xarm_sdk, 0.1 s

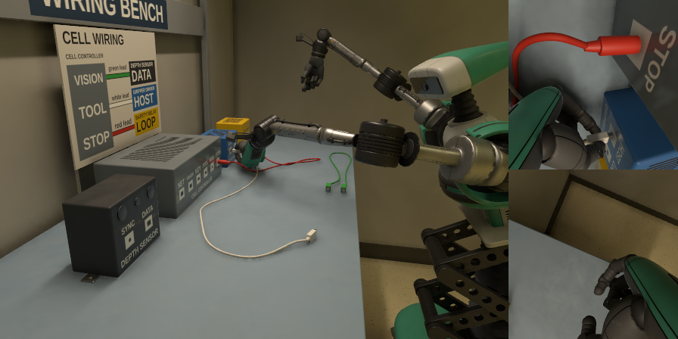R 641 -449 219, 32 67 -67, -1 -71 -71, 16, tips 17 25 107, 17 69 108, 7 44 74, -10 40 66, -21 39 59. L 799 -5 51, 62 -78 -3, 4 -1 100, 0, tips 14 -37 124, 16 -57 125, 7 -45 64, -10 -43 57, -22 -42 52. Base. Camera 471 1157 370, 22 -93 -30, -97 -23 0
right.set_servo_cartesian([641.3, -448.8, 219.0, -133.5, -12.6, -13.8])
right.set_gripper_position(146)
right.move_thumb(17.3, 24.9, 106.8)
right.move_index(17.3, 69.0, 108.3)
right.move_middle(6.6, 43.8, 74.2)
right.move_ring(-10.0, 40.1, 65.7)
right.move_little(-21.2, 38.9, 59.4)
left.set_servo_cartesian([798.7, -5.5, 50.7, 92.0, 1.2, 38.6])
left.set_gripper_position(0)
left.move_thumb(14.4, -36.6, 123.8)
left.move_index(16.1, -57.2, 125.4)
left.move_middle(6.5, -44.6, 63.9)
left.move_ring(-9.7, -43.2, 56.9)
left.move_little(-22.1, -41.7, 51.7)
base.move(0.0, 0.0, 0.0)

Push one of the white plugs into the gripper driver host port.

right.set_servo_cartesian([641.7, -448.8, 218.7, -133.5, -12.6, -13.8])
right.set_gripper_position(151)
right.move_thumb(17.3, 25.1, 106.3)
right.move_index(17.2, 68.4, 108.0)
right.move_middle(6.6, 43.8, 73.6)
right.move_ring(-10.1, 39.6, 65.0)
right.move_little(-20.9, 38.7, 59.4)
left.set_servo_cartesian([801.6, -5.7, 51.9, 92.0, 1.2, 38.7])
left.set_gripper_position(4)
left.move_thumb(15.9, -45.5, 121.3)
left.move_index(17.6, -47.2, 121.9)
left.move_middle(6.4, -44.5, 63.5)
left.move_ring(-9.9, -43.3, 56.3)
left.move_little(-21.3, -41.9, 51.6)
